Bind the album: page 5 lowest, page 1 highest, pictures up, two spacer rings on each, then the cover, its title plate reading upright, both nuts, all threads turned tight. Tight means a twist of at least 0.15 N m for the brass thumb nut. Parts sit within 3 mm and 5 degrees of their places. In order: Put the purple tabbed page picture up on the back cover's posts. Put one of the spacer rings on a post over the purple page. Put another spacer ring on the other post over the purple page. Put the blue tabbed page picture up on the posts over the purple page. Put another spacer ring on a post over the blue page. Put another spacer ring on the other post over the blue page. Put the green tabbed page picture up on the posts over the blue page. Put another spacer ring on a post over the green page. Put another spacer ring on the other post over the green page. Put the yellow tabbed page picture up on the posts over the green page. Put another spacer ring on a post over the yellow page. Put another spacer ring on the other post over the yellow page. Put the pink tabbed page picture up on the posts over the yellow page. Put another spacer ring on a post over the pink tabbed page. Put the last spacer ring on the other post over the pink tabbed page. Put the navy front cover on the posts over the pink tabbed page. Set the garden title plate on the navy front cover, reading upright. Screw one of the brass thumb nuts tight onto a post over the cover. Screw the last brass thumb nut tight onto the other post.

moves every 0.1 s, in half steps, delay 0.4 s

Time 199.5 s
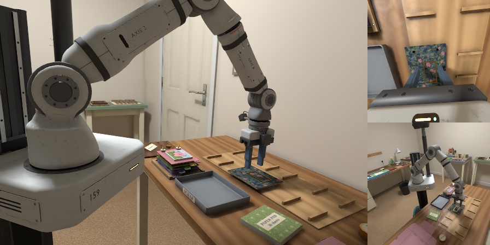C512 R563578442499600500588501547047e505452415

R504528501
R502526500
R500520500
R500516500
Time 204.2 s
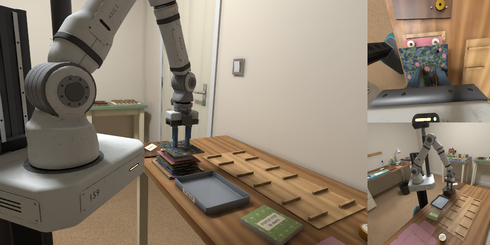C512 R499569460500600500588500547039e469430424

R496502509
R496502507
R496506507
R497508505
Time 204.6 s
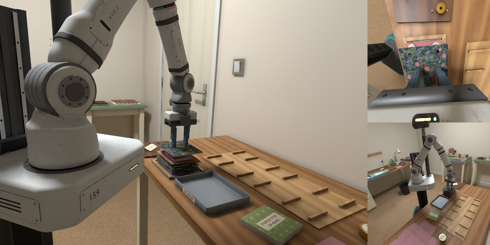C512 R498570462500600500588500547039e469431425

R498510501
R500510500
R500512500
R500512500
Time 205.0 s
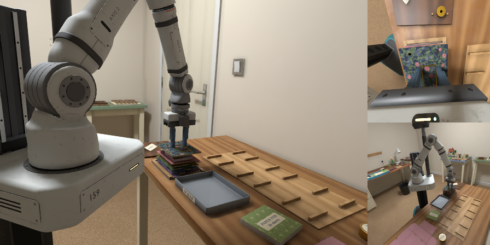C512 R497571464500600500588500547039e469432427

R500510500
R500510500
R500508500
hold
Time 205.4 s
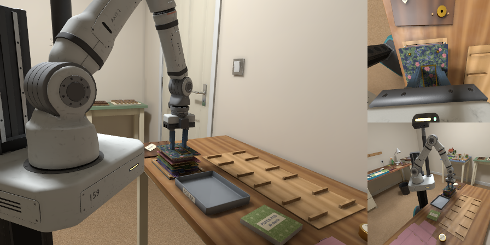C512 R497573464500600500588500547039e470433429

R500500500
hold
hold
hold
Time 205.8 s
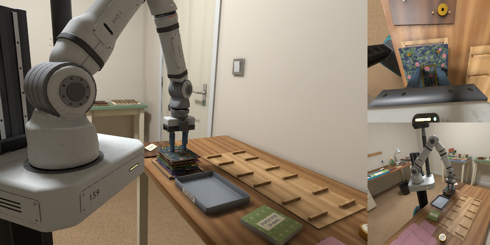C512 R497575464500600500588500547039e471434430

hold
hold
R500500500500500500536
hold
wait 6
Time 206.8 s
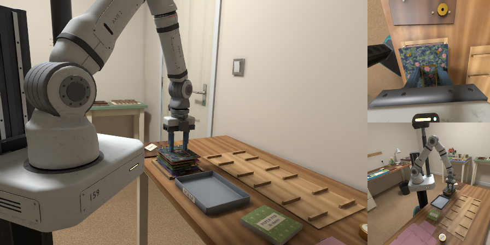C512 R497575464500600500588500547051e471434430

R500494500
R500480500
R495472503
R486476515502498500500
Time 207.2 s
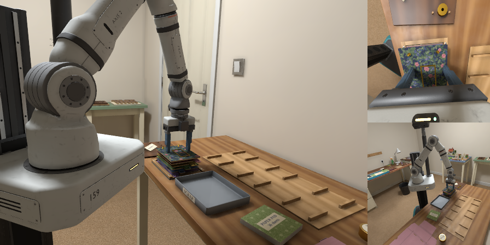C512 R497575464500600500588500547075e471434430

R476488531504490501500
R467498548507478504500
R459504556510468509500
R459508558512466511500
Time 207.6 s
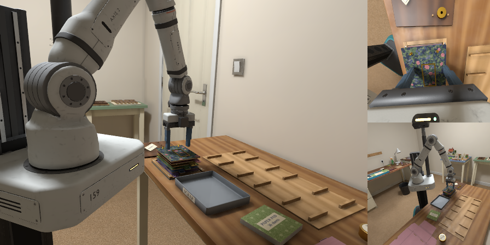C512 R496571464500600500588500547075e469432428

R457510557512466511500
R455510557511466513500
R455510555511466513500
R457510555511464513500
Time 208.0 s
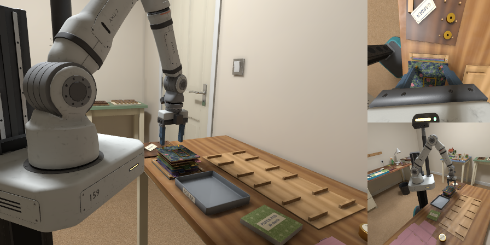C512 R488571475495600505578500562075e466433431

R456510553509464515500
R455512555507466514500
R458516553507470514500
R458518551504478509500
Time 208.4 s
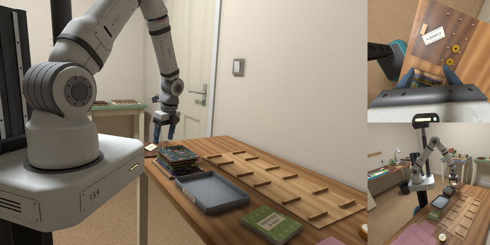C512 R479573487484598511560501580075e465437437

R464522545503488505500
R476524531501494502500
R490522514
R499512506
